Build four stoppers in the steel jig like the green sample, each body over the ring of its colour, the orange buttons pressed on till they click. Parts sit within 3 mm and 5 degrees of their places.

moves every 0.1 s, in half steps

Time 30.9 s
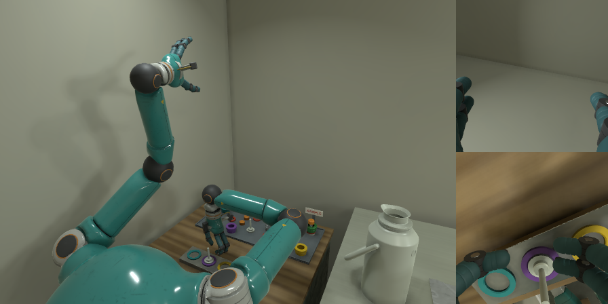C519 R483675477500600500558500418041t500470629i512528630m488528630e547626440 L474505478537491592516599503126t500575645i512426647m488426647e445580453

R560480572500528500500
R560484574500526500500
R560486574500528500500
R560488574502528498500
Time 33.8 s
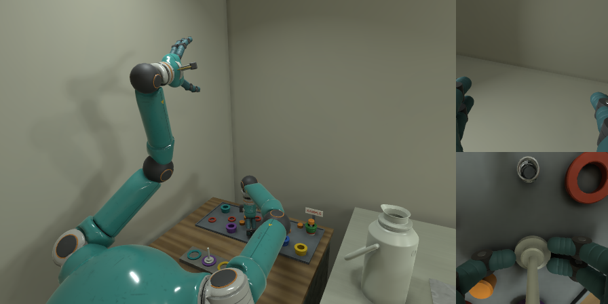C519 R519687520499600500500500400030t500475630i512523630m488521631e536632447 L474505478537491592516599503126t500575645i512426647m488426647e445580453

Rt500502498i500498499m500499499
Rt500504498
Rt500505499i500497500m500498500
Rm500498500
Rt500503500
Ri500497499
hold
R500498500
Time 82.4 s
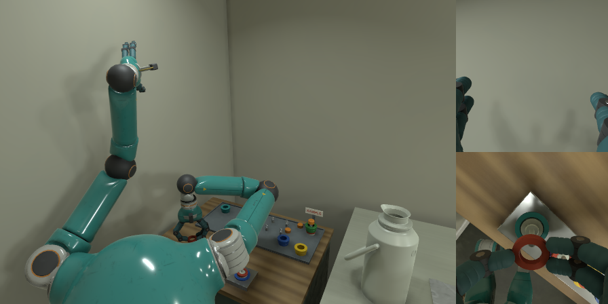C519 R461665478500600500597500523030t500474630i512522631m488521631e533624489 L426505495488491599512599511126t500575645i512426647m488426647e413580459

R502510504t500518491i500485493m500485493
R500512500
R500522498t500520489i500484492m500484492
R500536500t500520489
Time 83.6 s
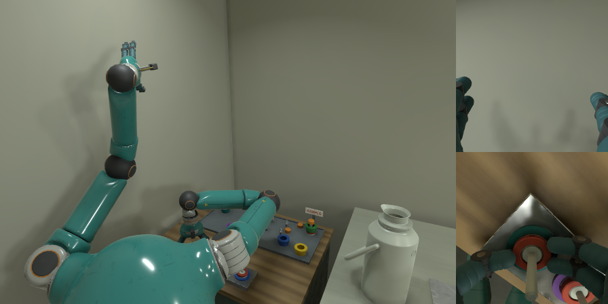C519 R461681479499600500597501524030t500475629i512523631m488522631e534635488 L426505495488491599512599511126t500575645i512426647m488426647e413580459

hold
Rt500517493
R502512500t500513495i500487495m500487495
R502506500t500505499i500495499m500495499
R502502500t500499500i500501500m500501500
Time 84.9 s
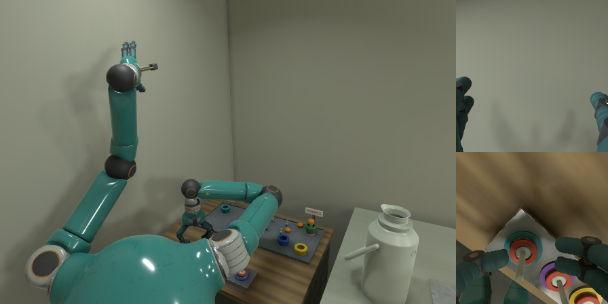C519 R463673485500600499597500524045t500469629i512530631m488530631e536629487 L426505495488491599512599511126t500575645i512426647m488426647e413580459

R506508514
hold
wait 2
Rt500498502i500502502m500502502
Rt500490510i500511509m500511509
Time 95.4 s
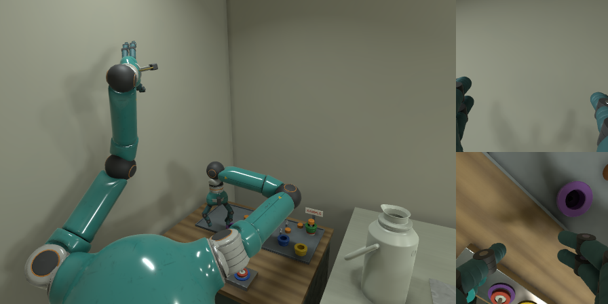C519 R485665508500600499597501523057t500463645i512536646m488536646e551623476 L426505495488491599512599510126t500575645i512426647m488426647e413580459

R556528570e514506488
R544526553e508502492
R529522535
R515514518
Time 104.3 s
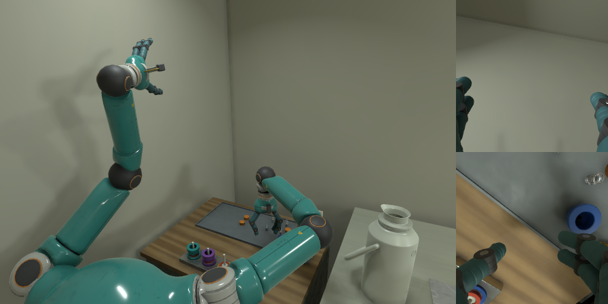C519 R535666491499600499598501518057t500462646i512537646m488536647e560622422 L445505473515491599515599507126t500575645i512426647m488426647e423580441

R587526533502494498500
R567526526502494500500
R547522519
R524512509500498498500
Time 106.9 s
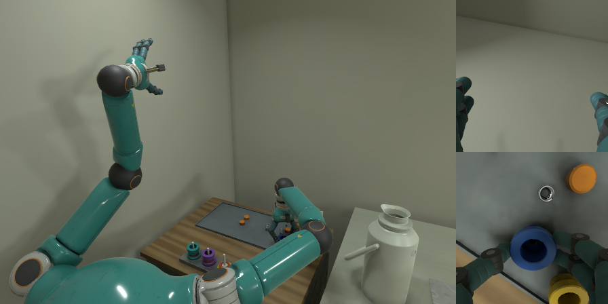C519 R552680496499600500598501522042t500471645i512530647m488529647e560627422 L445505473515491599515599507126t500575645i512426647m488426647e423580441

hold
R498496498i500485496m500486496
R492480492500498500500
R481462479
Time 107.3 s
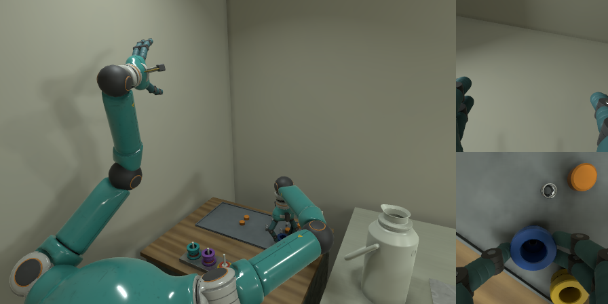C519 R550677495499600500597501523041t500471645i512530646m488528646e561626422 L445505473515491599515599507126t500575645i512426647m488426647e423580441

R461454459500496500500
R442456438500496500500
R432458428500496500500
R428462422
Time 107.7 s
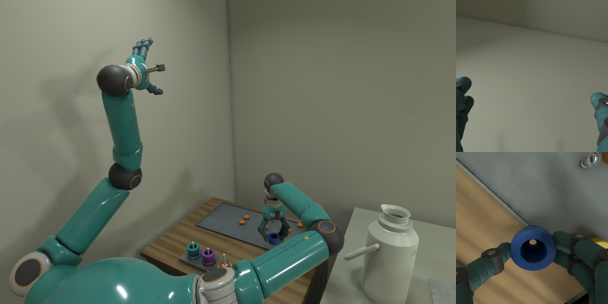C519 R538668482500600501597500525041t500471645i512530646m488528646e564621414 L445505473515491599515599507126t500575645i512426647m488426647e423580441

R426464420498496500500
R426466422
R426466422500496502500
R426468422e503476480
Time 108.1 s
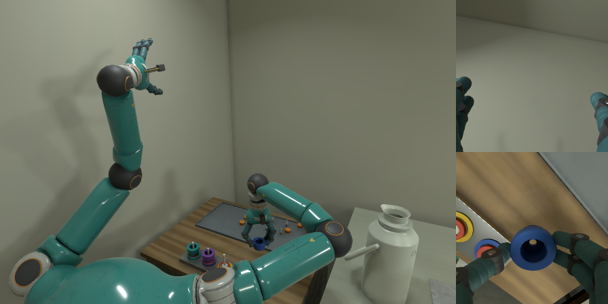C519 R522661465500600501596500528041t500471645i512530646m488528646e567617407 L445505473515491599515599507126t500575645i512426647m488426647e423580441

R428472424498496502500
R432476428
R446486442498498502500
R461496461498498502500
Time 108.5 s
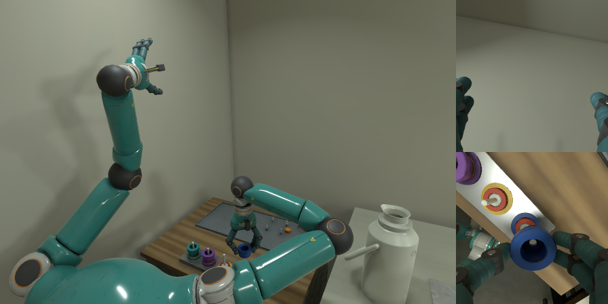C519 R509657452500600501595500530041t500471645i512530646m488528646e566614406 L445505473515491599515599507126t500575645i512426647m488426647e423580441

R481500479
R494500494
hold
hold
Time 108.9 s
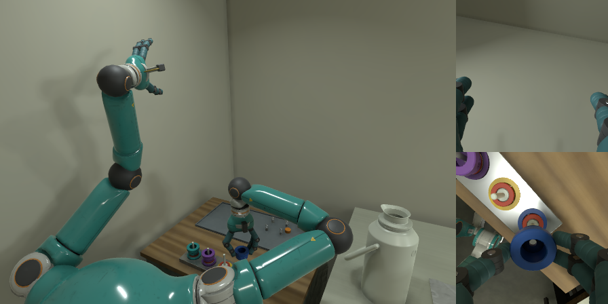C519 R507657450499600500595501530041t500471645i512530646m488528646e566614406 L445505473515491599515599507126t500575645i512426647m488426647e423580441

R498508502t500526490i500479494m500480494
R498514504500498500500t500531487i500475492m500476492
R500518504t500532487i500474492m500475492
R500518502
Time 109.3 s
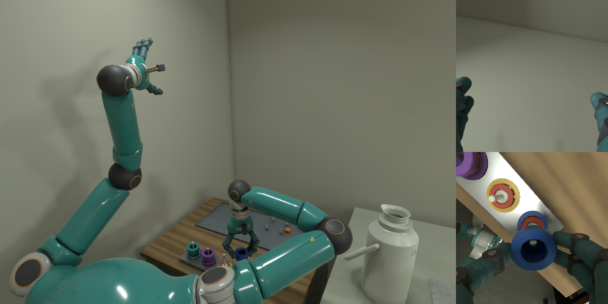C519 R507660451499600500595501531040t500472645i512530646m488528646e566614407 L445505473515491599515599507126t500575645i512426647m488426647e423580441

R500524500
R500534500500500498500
R500544500
R498550500500500500500
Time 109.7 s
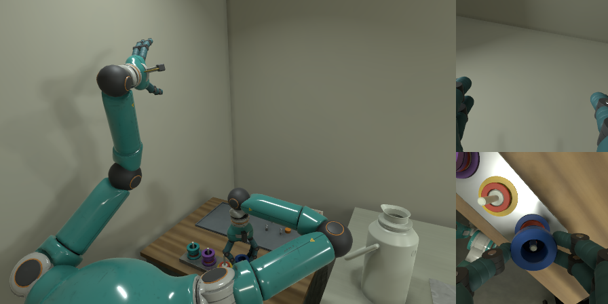C519 R507668451500600500595500531040t500472645i512530646m488528646e567617407 L445505473515491599515599507126t500575645i512426647m488426647e423580441

R500546498
R500536498
R500520500
hold
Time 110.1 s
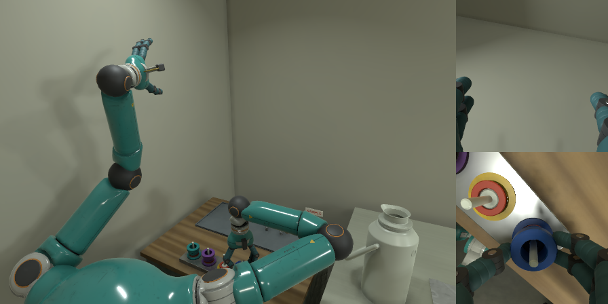C519 R507673450500600500595500531040t500472645i512530646m488528646e567619407 L445505472515491598515599507126t500575645i512426647m488426647e423580441

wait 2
R500504500t500516495i500486497m500487497
R500502500t500501500i500499500m500499500
R500500500t500499500i500501500m500501500
Rt500498500i500503500m500503500
Rt500497500i500503500m500504500
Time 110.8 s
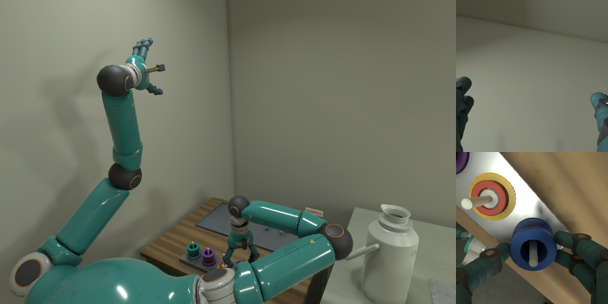C519 R507673450500600500595500531045t500469645i512532646m488531646e567619407 L445505473515491599515599507126t500575645i512426647m488426647e423580441

R500496500t500492500i500508500m500508500
R500472500t500492500e496484500
R504448504t500496500i500503500m500503500
R522438513i500499500
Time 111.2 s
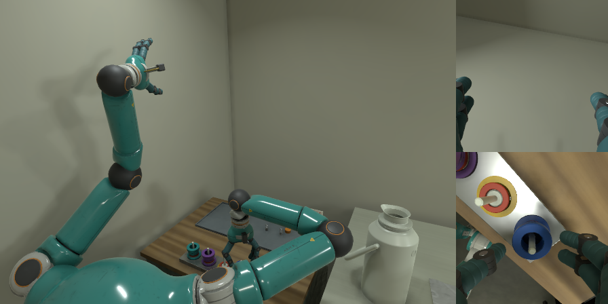C519 R507666451500600500595500531058t500462645i512538646m488537646e567616407 L445505473515491599515599507126t500575645i512426647m488426647e423580441

R543440523500498500500
R567462536500496500500
R585488547
R595506551500496500500
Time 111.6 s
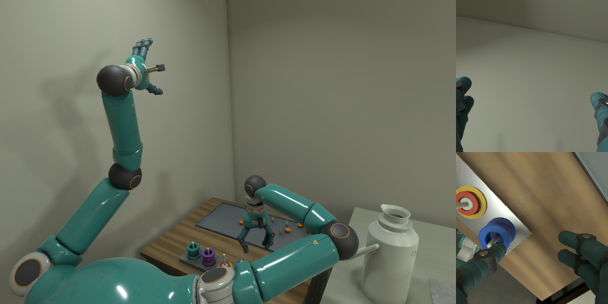C519 R523659459499600500594501533057t500463645i512537646m488537646e568614402 L445505473515491599515599507126t500575645i512426647m488426647e423580441

R597514551
R593518551500496498500
R593520551500496498500
R591524551500496498500
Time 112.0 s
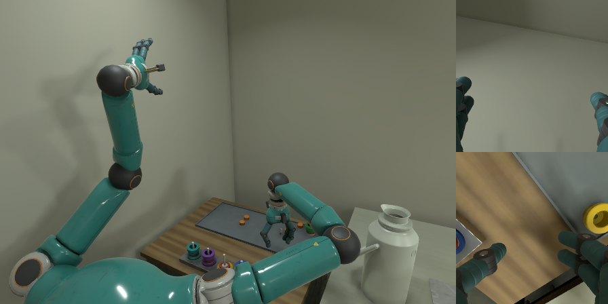C519 R543663470499600499593501536057t500463645i512537646m488537646e569616400 L445505473515491599515599507126t500575645i512426647m488426647e423580441

R591526551502496498500
R587528549502496500500e495510520
R581530544500496500500e493510524
R561528534500496498500
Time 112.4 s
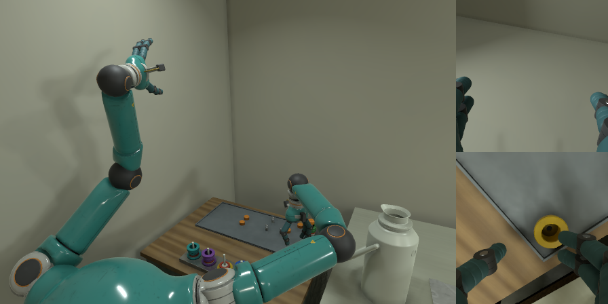C519 R562669479499600499592501538057t500463645i512537646m488536646e568619405 L445505473515491599515599507126t500575645i512426647m488426647e423580441

R541524523
R520514513
hold
hold
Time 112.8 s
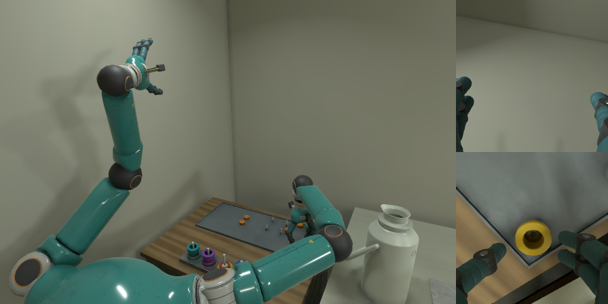C519 R565672481500600499592500539057t500463645i512537646m488536646e567621408 L445505473515491599515599507126t500575645i512426647m488426647e423580441

hold
R502506498
R502510496502500500500
R502514496
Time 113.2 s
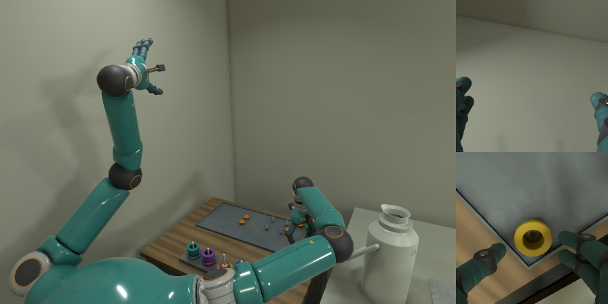C519 R566673481500600500592500539057t500463645i512537646m488536646e568621407 L445505473515491599515599507126t500575645i512426647m488426647e423580441

R500516498t500504500i500496500m500496500
R500528500t500505500i500495500m500495500
R500538500
R500528500t500505500i500495500m500495500
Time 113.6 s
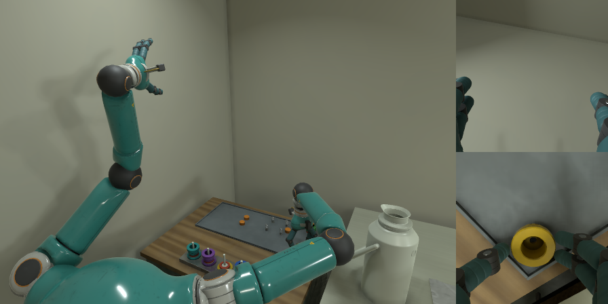C519 R566679481500600500592500539049t500467645i512533646m488533646e568622406 L445505473515491599515599507126t500575645i512426647m488426647e423580441

R500510500t500505500i500495500m500495500
Ri500495500m500495500
Rt500501500i500500501m500499500
Rt500507498i500496499m500495499
R500502500t500514497i500491498m500491498
Rt500518495i500486497m500487497
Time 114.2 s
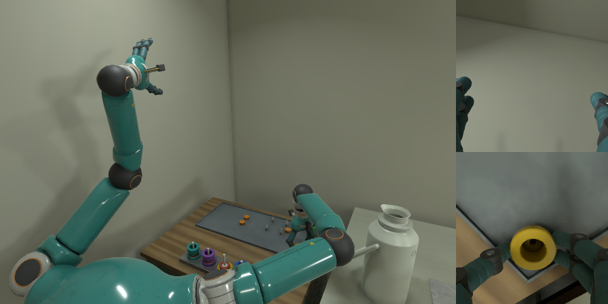C519 R566680481500600500592500539043t500470645i512530647m488530646e568623406 L445505473515491599515599507126t500575645i512426647m488426647e423580441

Ri500487497m500487497
R498498500t500518495i500486497m500485497
R488482498
R472462491
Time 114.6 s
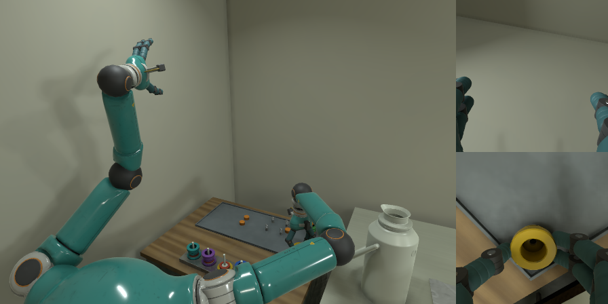C519 R564677480500600500592500539041t500471645i512529647m488529647e568622406 L445505473515491599515599507126t500575645i512426647m488426647e423580441

R443456482
R417460476
R403464471
R399466469
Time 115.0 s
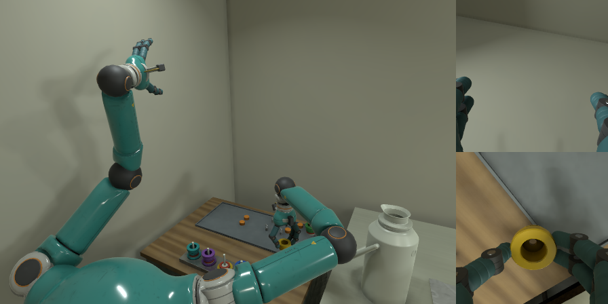C519 R546669475500600501592499539041t500471645i512529647m488529647e568619404 L445505473515491599515599507126t500575645i512426647m488426647e423580441

R397468469
R395470467e491490518
R397472469e489490524
R397472469e485492534
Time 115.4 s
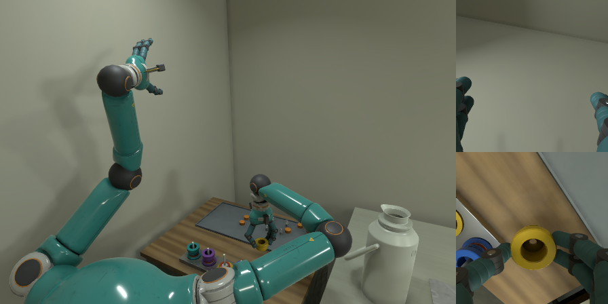C519 R523663469501600501592499539041t500471645i512529647m488529647e567617408 L445505473515491599515599507126t500575645i512426647m488426647e423580441

R395474469
R395476469
R399480469
R407482471
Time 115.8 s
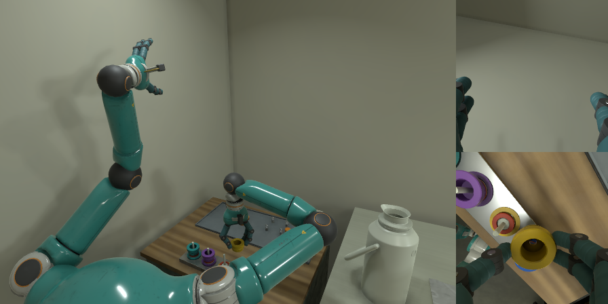C519 R501658462501600500592499539041t500471645i512529647m488529647e561617418 L445505473515491599515599507126t500575645i512426647m488426647e423580441

R425490478
R446498484
R472500491
hold
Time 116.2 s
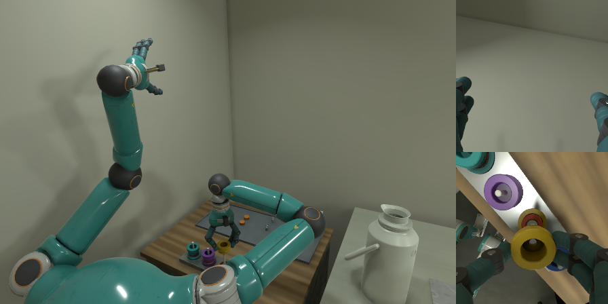C519 R491657459500600500592500539041t500471645i512529647m488529647e556617427 L445505473515491599515599507126t500575645i512426647m488426647e423580441

hold
hold
R500514500t500521493i500483495m500483495
R498528502500500502500t500530488i500476492m500476492
R498534500t500531487i500475492m500475492e506508494
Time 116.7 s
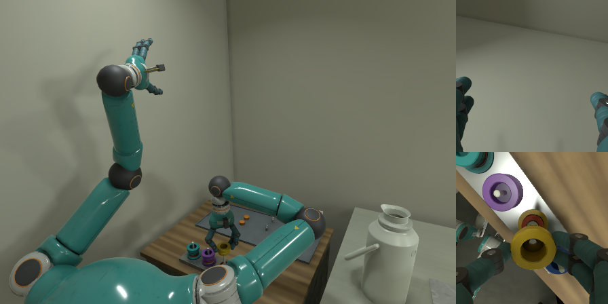C519 R491660459500600500592500539040t500471645i512529646m488528646e556618426 L445505473515491599515599507126t500575645i512426647m488426647e423580441

R500538500t500532487i500474492m500475492
R502544500
R502550500
R500544500
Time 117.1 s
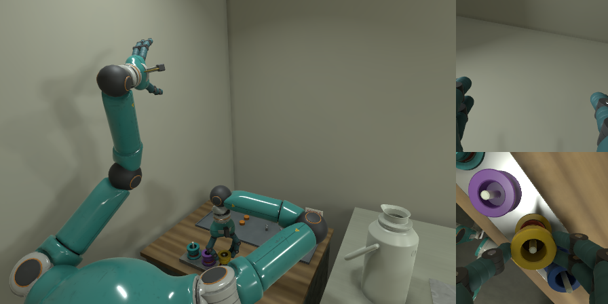C519 R491669459499600500592501539040t500472645i512529646m488528646e558621426 L445505473515491599515599507126t500575645i512426647m488426647e423580441

R500536500
R500520500
R500510500
hold
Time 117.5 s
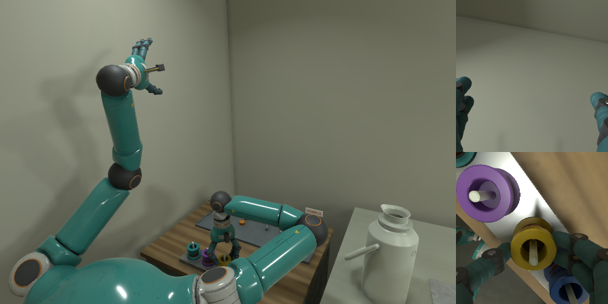C519 R491673460500600501592500539039t500472645i512529646m488528646e558623426 L445505472515491599515599507126t500575645i512426647m488426647e423580441

hold
R500506500t500524492i500480495m500481495
R500502500t500508498i500493499m500493499
R500500500t500499500i500501500m500501500
Rt500498500i500502500m500502500
Rt500497500i500503500m500503500
R500496500t500497500i500504500m500504500
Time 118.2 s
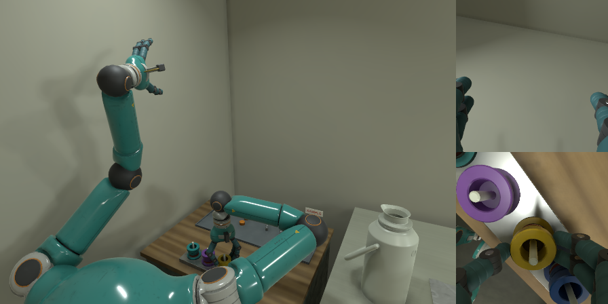C519 R491673460500600500592500539045t500469645i512531646m488531646e558623426 L445505473515491599515599507126t500575645i512426647m488426647e423580441

R500476500t500492500i500508500m500508500
R504456504t500503500i500496500m500496500
R519450527t500511500i500488500m500488500
R536456551t500512500i500488500m500488500
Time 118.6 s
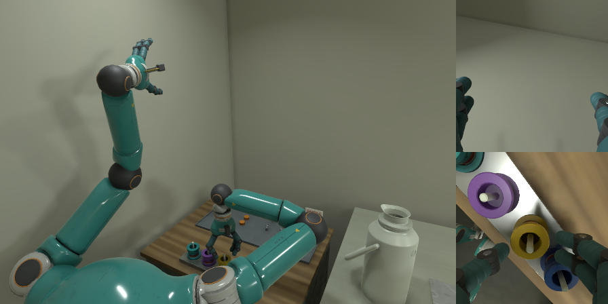C519 R492667460499600500592501539050t500466645i512533647m488533646e558620425 L445505473515491599515599507126t500575645i512426647m488426647e423580441

R550474570t500512500i500488500m500488500e498490496
R558490578t500505499i500496499m500496499
R560500582t500517494i500486496m500487496
R560506582t500504500i500495500m500496500
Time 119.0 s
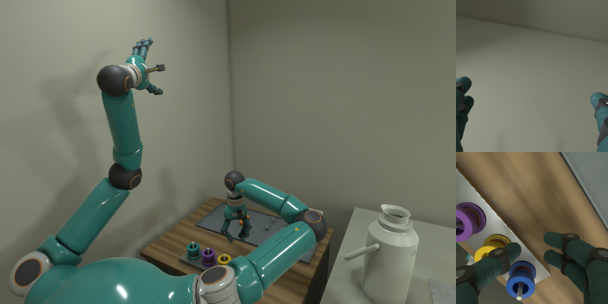C519 R503662475499600500592501539024t500479645i512521646m488520646e557620426 L445505473515491599515599507126t500575645i512426647m488426647e423580441

R558508582t500508498i500493499m500493499
R558512580t500495503i500502502m500502502
R558514580t500505499i500496499m500496499
R560516580t500496502i500502501m500502501
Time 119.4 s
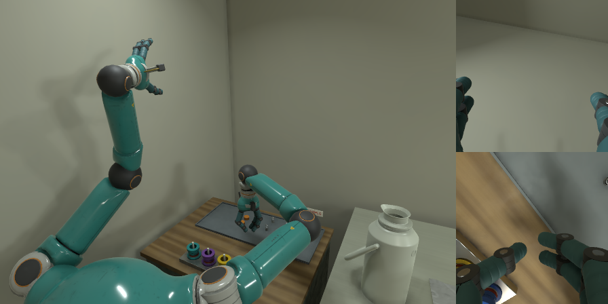C519 R518664495499600499592502539012t500486644i512515646m488515646e553622431 L445505473515491599515599507126t500575645i512426647m488426647e423580441

R558516580
R556518580
R554520578502500498500
R550522572
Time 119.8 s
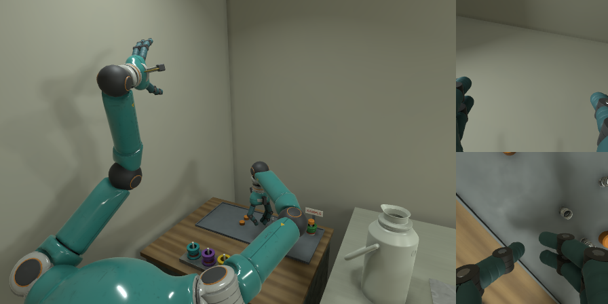C519 R530668511499600499592502539016t500483645i512516646m488516646e545624440 L445505473515491599515599507126t500575645i512426647m488426647e423580441

R538522557
R525518541
R513510520
hold
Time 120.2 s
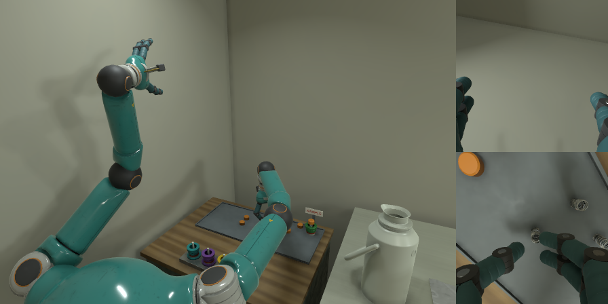C519 R537672520499600499592501539016t500483645i512516646m488516646e537625446 L445505473515491599515599507126t500575645i512426647m488426647e423580441

R500500502
hold
hold
R500508500500500498500
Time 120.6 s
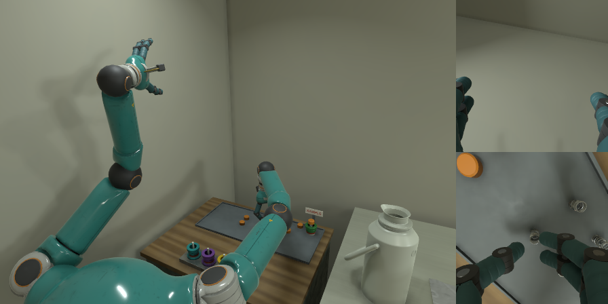C519 R537672520499600500592501539016t500483645i512516646m488516646e537625446 L445505473515491599515599507126t500575645i512426647m488426647e423580441

R500520498t500503500i500497500m500497500
R500534498t500504500i500496500m500496500
R500538500t500504500i500496500
R500526502t500504500i500496500m500496500
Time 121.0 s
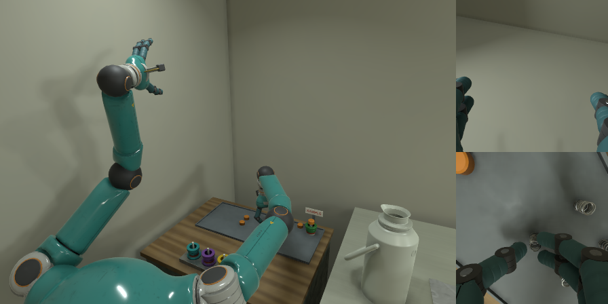C519 R537678520500600500592500539010t500486645i512513646m488513646e538628445 L445505473515491599515599507126t500575645i512426647m488426647e423580441

R498510500t500504500i500496500m500496500
Rt500504500i500496500m500496500
R500500500t500499500i500495500m500496500
Rt500502499i500498499m500499499
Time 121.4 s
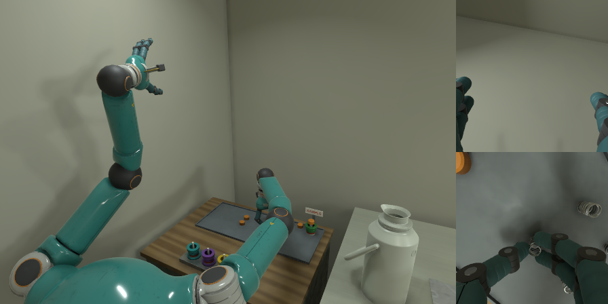C519 R537679520500600500592500539004t500489646i512510647m488510647e538629445 L445505473515491599515599507126t500575645i512426647m488426647e423580441

Rt500504498m500498499
Rm500499499
Rt500505498i500498499m500497499
R500496500t500504499i500497499
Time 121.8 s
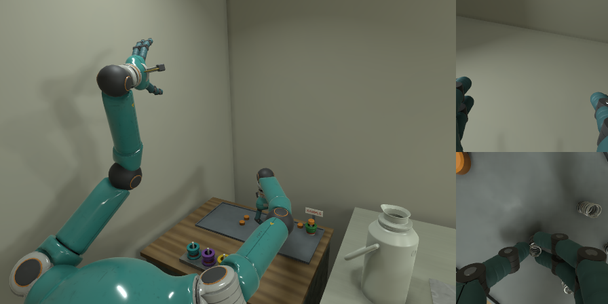C519 R537679520500600500592500539003t500490645i512510646m488510646e538629445 L445505473515491599515599507126t500575645i512426647m488426647e423580441

R500478498
R494458492
R477454469
R460460445
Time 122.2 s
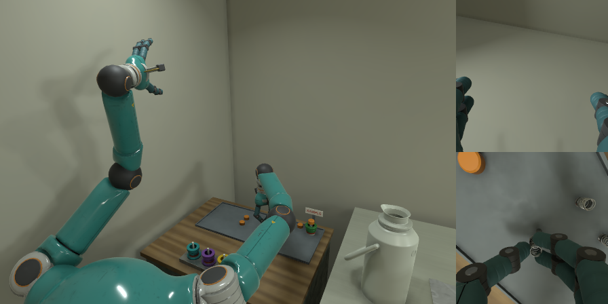C519 R534672517500600500592500539002t500490645i512509646m488510646e541626443 L445505473515491599515599507126t500575645i512426647m488426647e423580441

R448466428
R444470422e547480455
R442474422e539484459
R442474422e529486469
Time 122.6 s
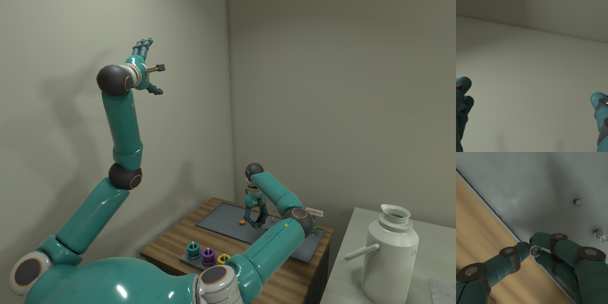C519 R523665502501600501592499539002t500490645i512509646m488510646e551622434 L445505473515491599515599507126t500575645i512426647m488426647e423580441

R442476420
R442474422
R440478420
R442480422
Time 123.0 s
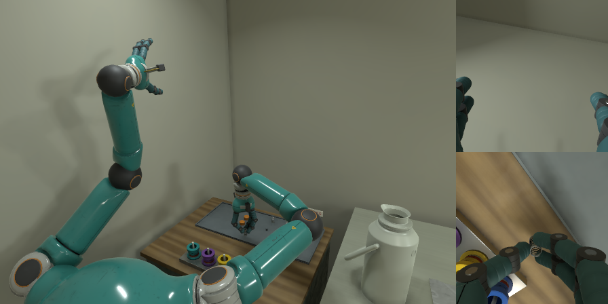C519 R510660485501600501592499539002t500490645i512509646m488510646e555620428 L445505473515491599515599507126t500575645i512426647m488426647e423580441

R442480422
R442482424
R444484426
R448488430e494484502
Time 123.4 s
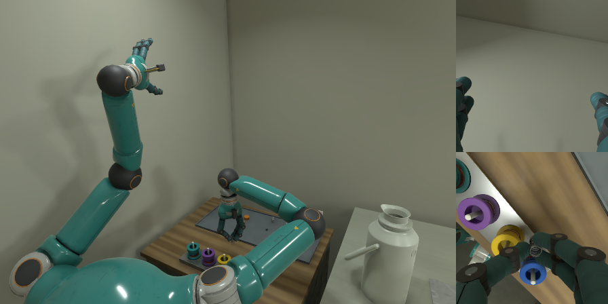C519 R499657470501600501592499539002t500490645i512509646m488510646e556618427 L445505473515491599515599507126t500575645i512426647m488426647e423580441

R458494445e496486502
R471500461
R485502480
hold
